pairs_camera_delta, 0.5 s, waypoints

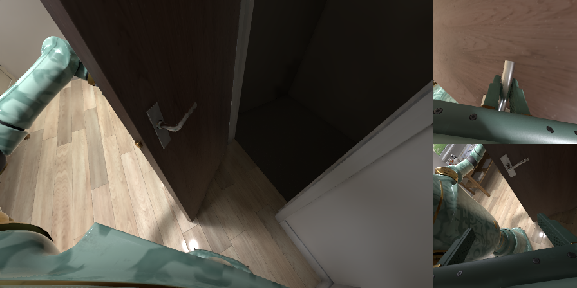R 283 -17 155, -80 23 56, 39 -50 77, 110. L -210 -134 492, 79 39 48, 60 -29 -74, 16. Camera 1323, 0 -61 -79

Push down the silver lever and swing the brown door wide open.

R: position x=-1 y=+0 z=+0 rotation rx=+0.0 ry=+0.1 rz=+0.0 | L: position x=-90 y=-43 z=+33 rotation rx=+11.7 ry=-1.7 rz=+2.2 grip=-16
